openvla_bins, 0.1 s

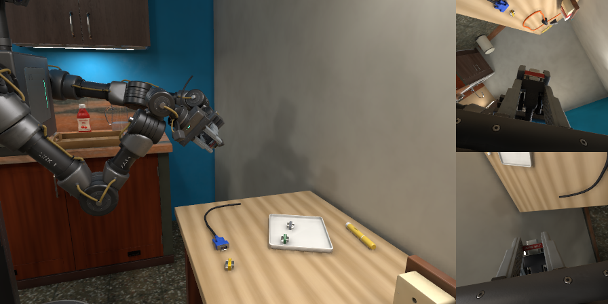R -45 -23 942, 68 54 49, -70 68 21, 30. L -56 -43 966, 12 40 -91, 70 -69 -21, 33. Camera 440, 0 -97 -25

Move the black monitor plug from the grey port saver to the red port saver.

128 128 128 128 128 128 0 127 126 129 128 128 128 0
